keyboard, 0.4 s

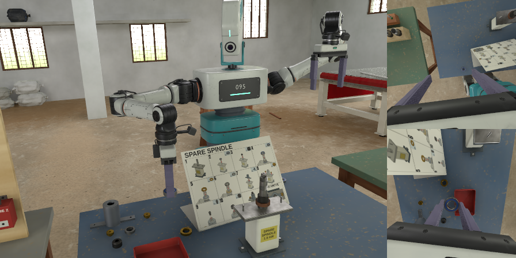R -96 481 909, 0 100 0, 14 0 -99, 46. L 547 211 1262, 0 100 0, -94 0 -33, 128. Base. Camera 689, -1 29 96, 100 4 0

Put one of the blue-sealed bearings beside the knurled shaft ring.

R> a80 f75 w7 e1 x10
